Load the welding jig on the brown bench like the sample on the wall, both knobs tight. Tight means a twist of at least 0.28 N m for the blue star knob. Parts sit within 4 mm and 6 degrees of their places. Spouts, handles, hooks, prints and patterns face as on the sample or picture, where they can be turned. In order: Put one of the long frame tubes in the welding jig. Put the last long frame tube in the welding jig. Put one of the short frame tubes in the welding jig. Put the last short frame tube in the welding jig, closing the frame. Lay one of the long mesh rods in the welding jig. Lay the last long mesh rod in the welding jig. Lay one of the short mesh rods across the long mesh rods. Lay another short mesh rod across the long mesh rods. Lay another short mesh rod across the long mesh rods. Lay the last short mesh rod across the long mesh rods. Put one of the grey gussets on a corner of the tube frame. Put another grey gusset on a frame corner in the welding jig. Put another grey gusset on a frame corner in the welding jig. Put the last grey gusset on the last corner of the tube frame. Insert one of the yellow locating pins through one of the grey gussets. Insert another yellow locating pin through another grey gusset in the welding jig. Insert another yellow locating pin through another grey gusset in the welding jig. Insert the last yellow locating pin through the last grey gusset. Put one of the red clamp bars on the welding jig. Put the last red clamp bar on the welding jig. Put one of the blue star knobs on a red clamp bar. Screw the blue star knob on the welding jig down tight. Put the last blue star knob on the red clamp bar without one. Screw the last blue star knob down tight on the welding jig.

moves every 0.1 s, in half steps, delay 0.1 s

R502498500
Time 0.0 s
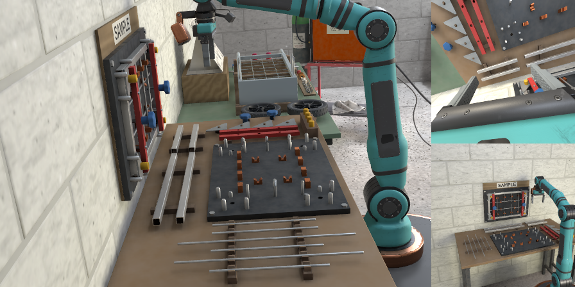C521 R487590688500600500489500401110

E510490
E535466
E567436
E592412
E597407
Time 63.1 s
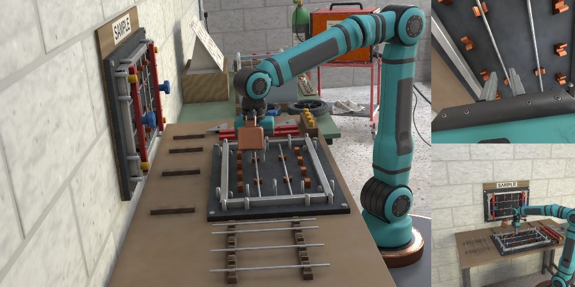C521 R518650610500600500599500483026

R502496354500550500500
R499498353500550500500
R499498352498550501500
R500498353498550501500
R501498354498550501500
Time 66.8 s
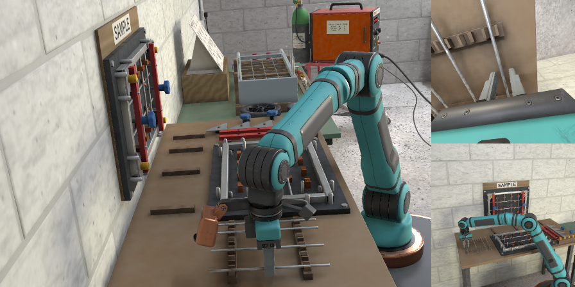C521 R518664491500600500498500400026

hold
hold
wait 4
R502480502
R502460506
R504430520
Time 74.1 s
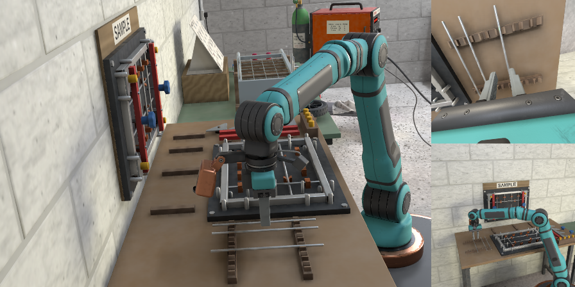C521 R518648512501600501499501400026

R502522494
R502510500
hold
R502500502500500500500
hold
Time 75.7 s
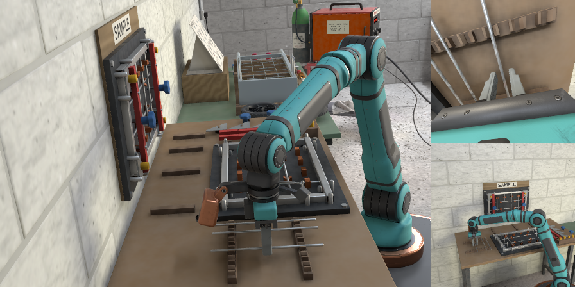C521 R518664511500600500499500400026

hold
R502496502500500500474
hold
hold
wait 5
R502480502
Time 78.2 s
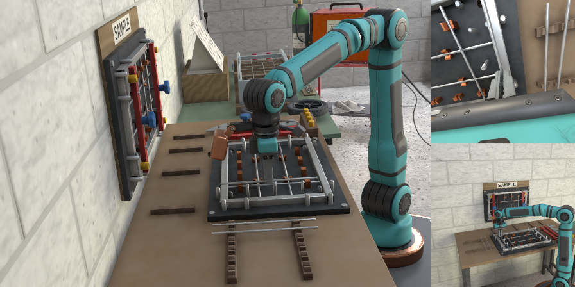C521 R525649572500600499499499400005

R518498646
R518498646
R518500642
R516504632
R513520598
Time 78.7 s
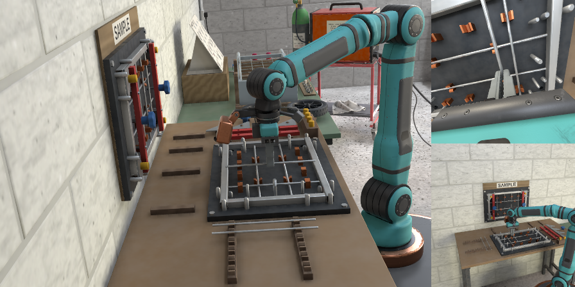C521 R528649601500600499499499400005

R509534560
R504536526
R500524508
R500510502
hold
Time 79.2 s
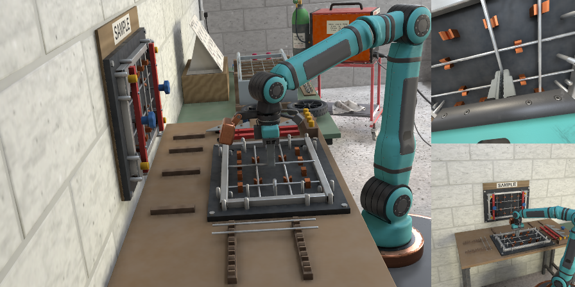C521 R529655611500600500499500400005

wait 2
R502504500
R502510500
R502518500
R502524500
R502526500
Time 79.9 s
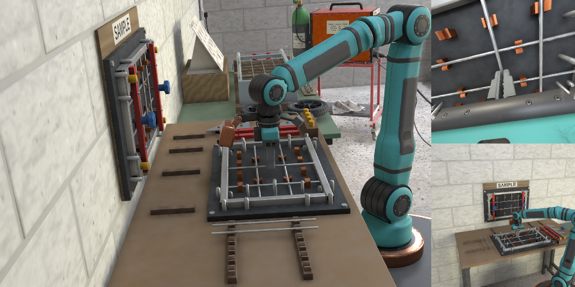C521 R529657611500600500499500400005

R502524500
R502516500
R502510502
hold
hold
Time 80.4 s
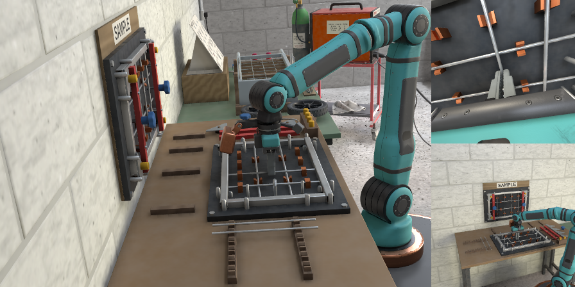C521 R529661611500600500499500400005

hold
R502500500498500500521
hold
hold
hold
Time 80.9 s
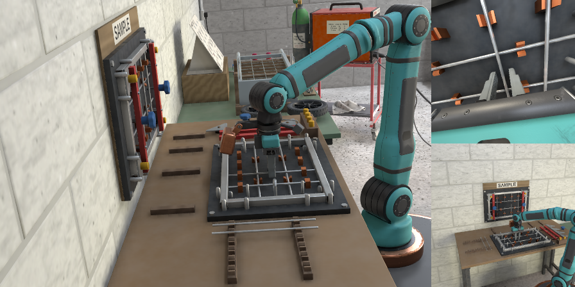C521 R529662611500600499499499400026

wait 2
R502480502
R500460498
R498432480
R495416454
R491424418
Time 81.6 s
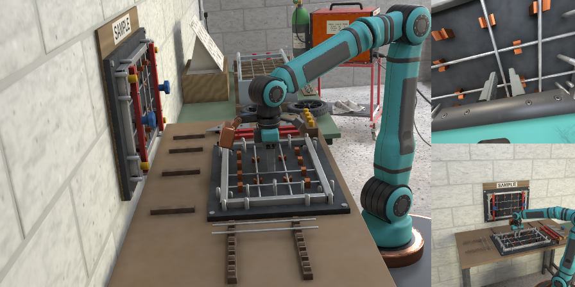C521 R529655610500600499499499400026

R486446386
R484472364
R482488354500500500500
R484496354
R484498354500500500500
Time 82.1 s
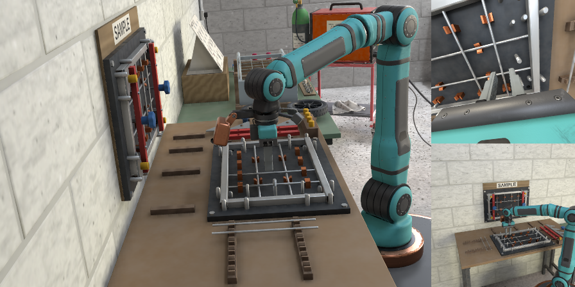C521 R525646586500600500499500400026

R484498354
R482498354
R482498354
R482500354
R484504358
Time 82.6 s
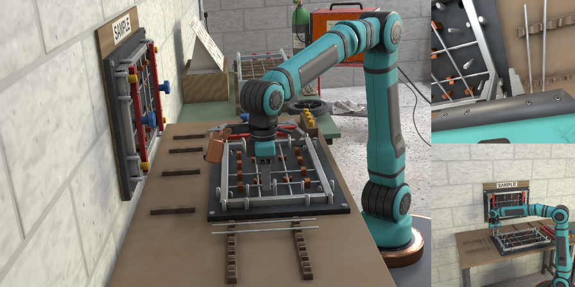C521 R521647555500600500499500400026

R484508368
R488520394
R491528424
R497528458
R500518482
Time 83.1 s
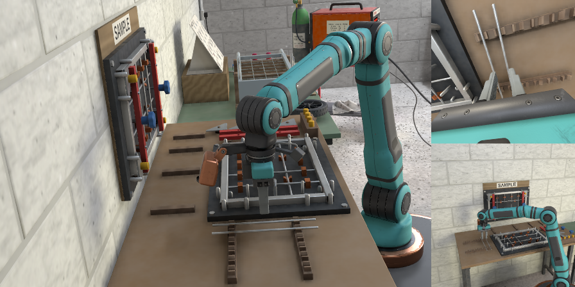C521 R518650532500600500499500400026

R502508496
hold
hold
hold
R502514502
R502530502
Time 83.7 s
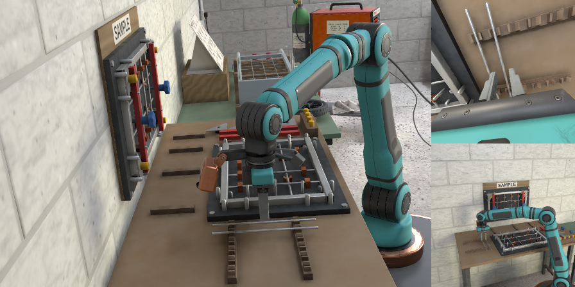C521 R518652531500600500499500400026

R502550502
R502556500
R502546500
R502530502
R502512502
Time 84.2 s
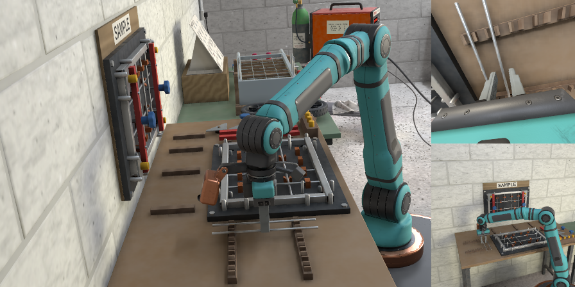C521 R518662530500600500499500400026

hold
hold
hold
R502498502500500500474
hold
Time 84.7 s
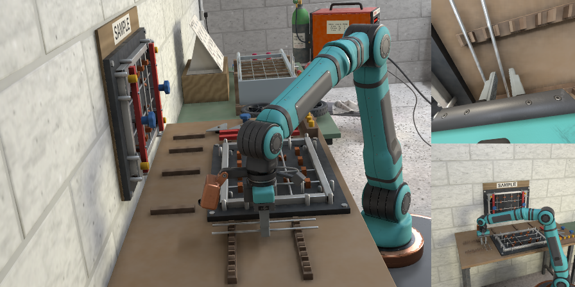C521 R518663531500600500499500400026

hold
hold
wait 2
R502480502
R502460506
R504432524
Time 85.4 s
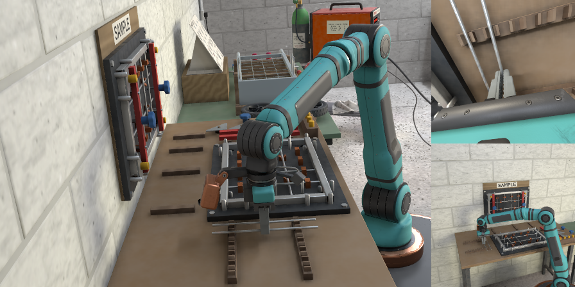C521 R518663531500600500499500400005

R507416548
R511422586
R514444616
R516470638
R518486644
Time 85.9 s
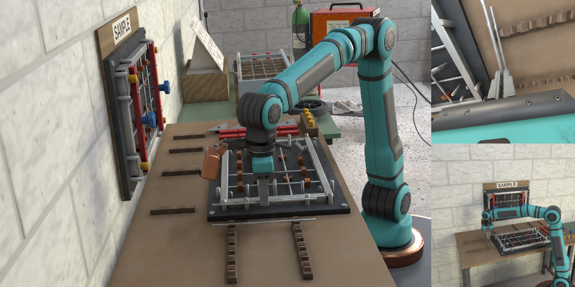C521 R520649545500600499499499400005

R518494646
R518496646
R518496648
R518496648
R518498648
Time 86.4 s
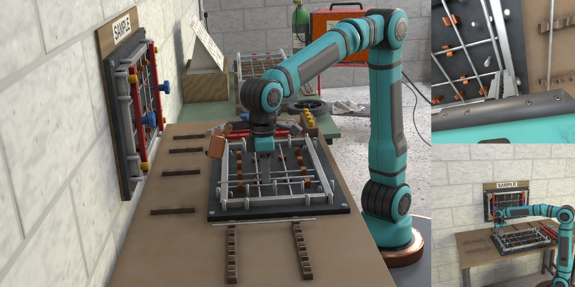C521 R523649574500600499499499400005

R518498646
R518498646
R518496648
R518496648
R518498648
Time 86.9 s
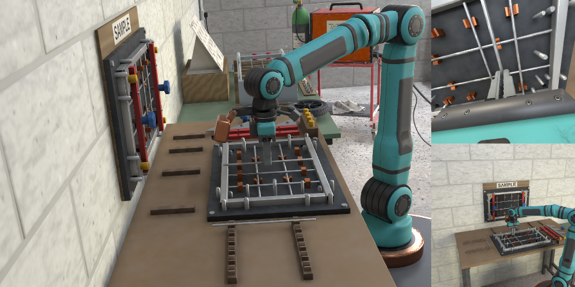C521 R526649604500600499499499400005

R518500642
R516506632
R511520598
R507534562
R504536528
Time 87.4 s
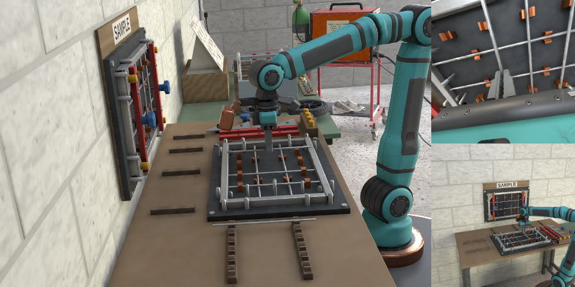C521 R529651630500600499498499400005

R502524510
R502512502
hold
hold
hold
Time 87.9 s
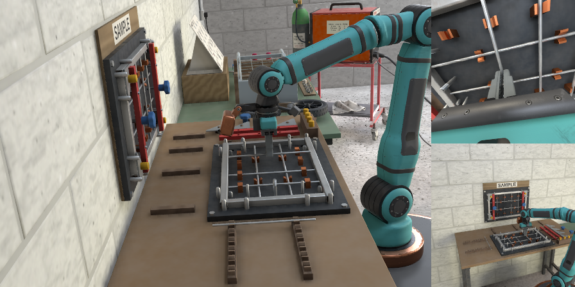C521 R529655632500600500499500400005

R502502500
R502508500
R502518500
R502524500
R502526500
R502524500
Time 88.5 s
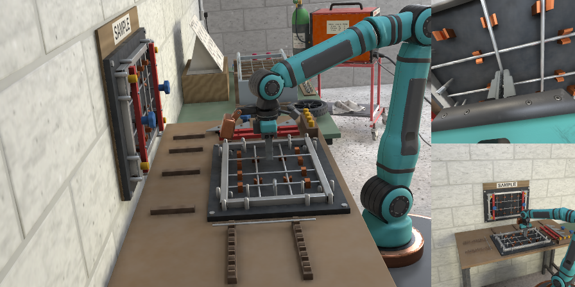C521 R529658632500600500499500400005

R502516500
R502510500
hold
hold
hold
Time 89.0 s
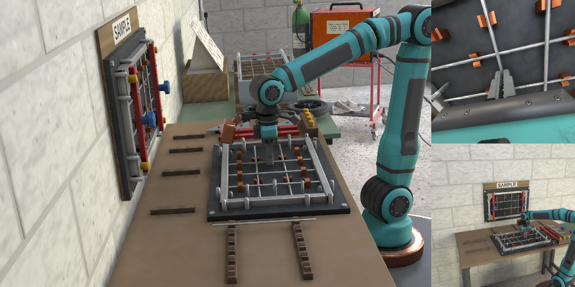C521 R529662632500600500499500400005

hold
R502498500500500500521
hold
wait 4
R502484502
R502468498
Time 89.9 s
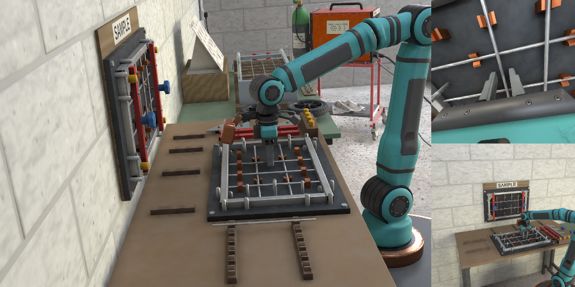C521 R529662632500600500499500400026

R500444484
R497430464
R493438428
R488458394
R484480368
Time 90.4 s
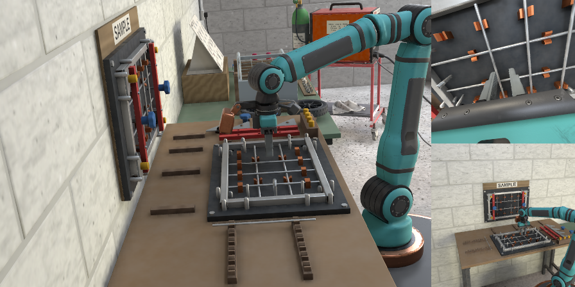C521 R529651625500600500499500400026

R484492356
R484496354
R484498354
R484500354
R484500354
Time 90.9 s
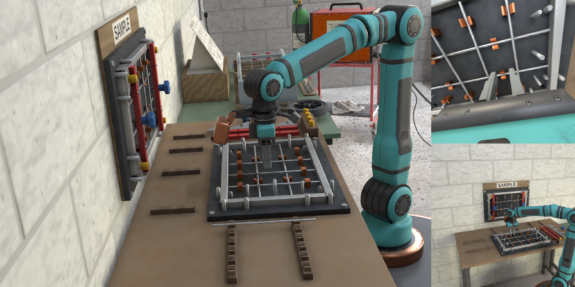C521 R525649596500600501499501400026

R484498354
R484498354
R484498354
R484498356
R484500360
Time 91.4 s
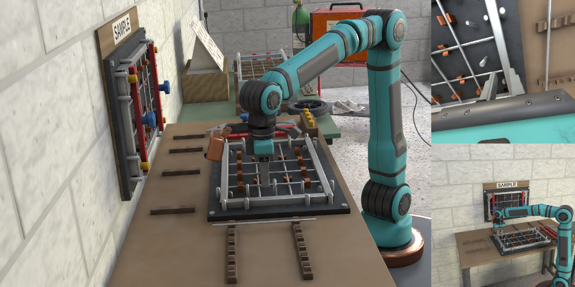C521 R521649566500600501499501400026

R486502368
R489508390
R493512416
R497514452
R500510478
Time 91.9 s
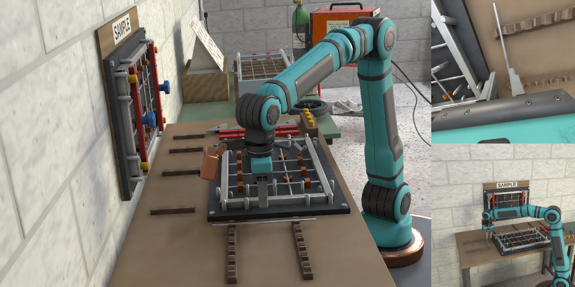C521 R518651542500600500499500400026

R500506496
hold
hold
hold
hold
R502512502
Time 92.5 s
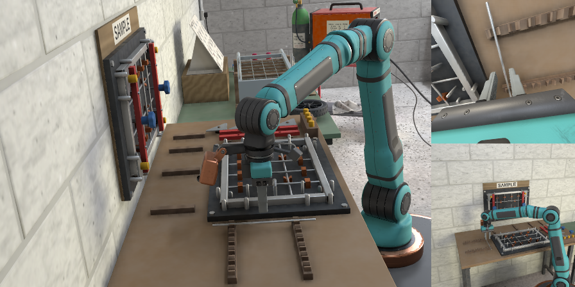C521 R518653541500600500499500400026

R502530500
R502548500
R502556500
R502546502
R502530502
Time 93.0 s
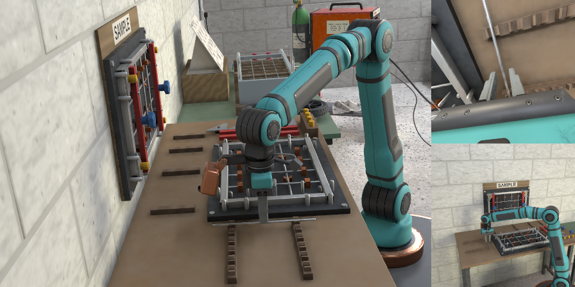C521 R518660540500600500499500400026

R502512502
hold
hold
hold
R502498502500500500474
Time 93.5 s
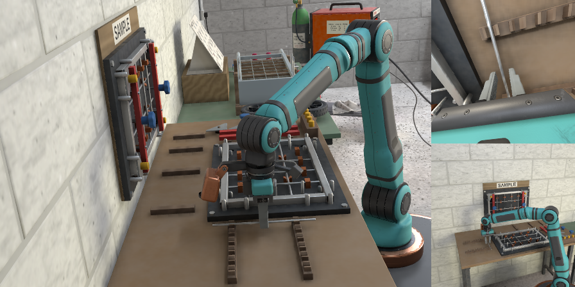C521 R518663540500600500499500400026

hold
hold
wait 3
R502480502
R502462504
R504432520
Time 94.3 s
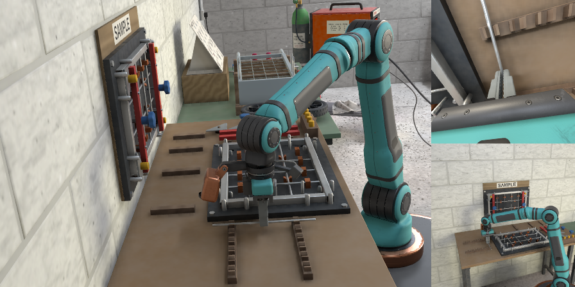C521 R518663540500600500499500400005

R507412542
R509416578
R514434610
R516464632
R516482642
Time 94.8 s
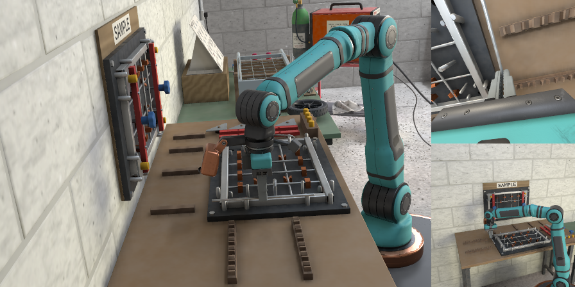C521 R519649550500600500499500400005

R516492646
R516496648
R518498648
R518498646
R518498646
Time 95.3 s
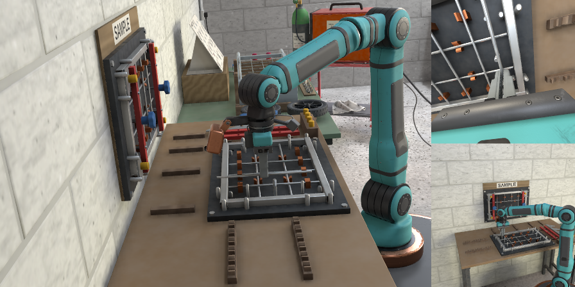C521 R522647580500600499499499400005

R516496646
R516496648
R516496648
R516498646
R516498646
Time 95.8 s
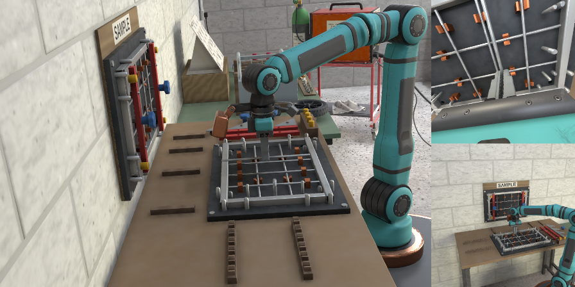C521 R525647609500600499499499400005

R516498646
R516500646
R516506642
R514514630
R511530600
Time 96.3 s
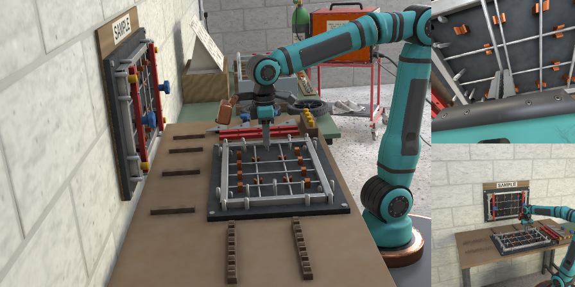C521 R528648639500600499499499400005

R507538568
R505536534
R500524514
R500512504
hold
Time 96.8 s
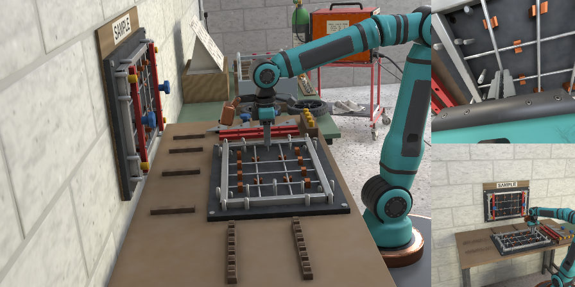C521 R530654653500600500499500400005

hold
hold
R502502498
R502510498
R502518498
R500524500
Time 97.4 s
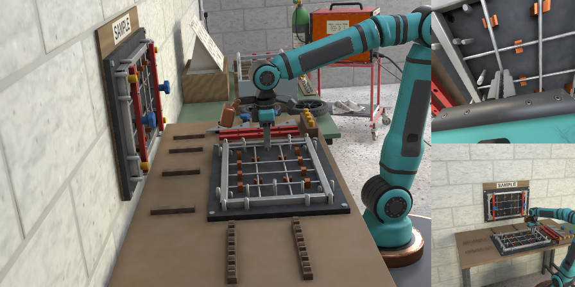C521 R530656653500600500499500400005

R500526500
R502524500
R502518500
R502510500
hold
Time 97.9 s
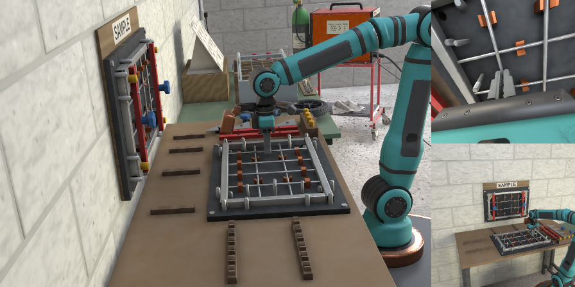C521 R529661653500600500499500400005

hold
hold
R502498500500500500536
hold
hold
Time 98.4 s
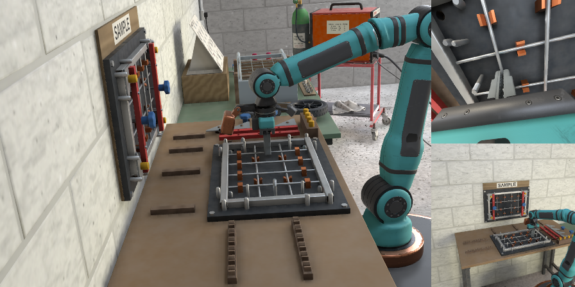C521 R529661653500600500499500400015

hold
hold
hold
R502482500
R502462500
R502428500
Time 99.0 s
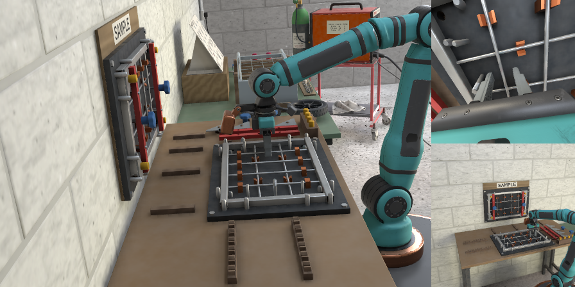C521 R529661653500600500499500400041

R504406506500498500500
R517414542500488500500
R531440584500476500500
R544470618500468500500
R551488632500464500500
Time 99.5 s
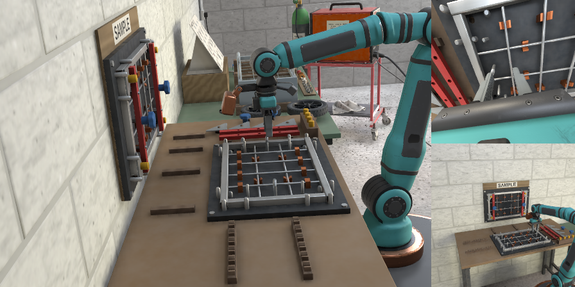C521 R532646660500600500506500400041

R550496635500462500500
R550498636502460500500
R551498636502460500500
R552500637502460500500
R553500638502460501500
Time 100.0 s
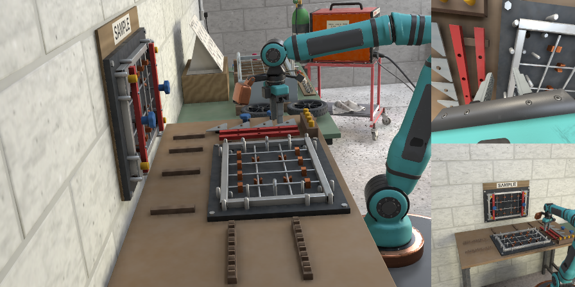C521 R542645688500600499533499406041

R552500638503460499500
R550500638503462499500
R551502637503462499500
R549508633503462499500
R546518622503464499500
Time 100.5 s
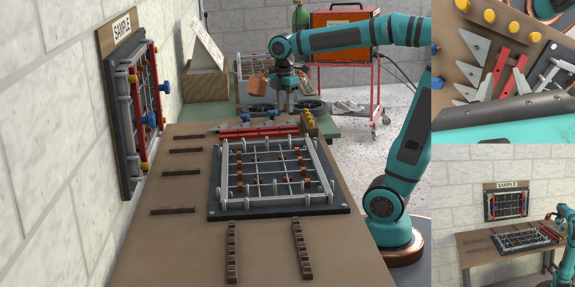C521 R552645715499600499557499418041

R537530595503472500500
R526540566501482498500
R515536535
R507526515501496499500
hold
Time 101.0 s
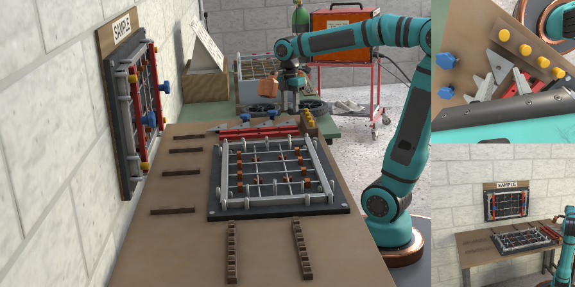C521 R557651731500600499570499428041

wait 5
R501500499
hold
hold
R501498499
hold
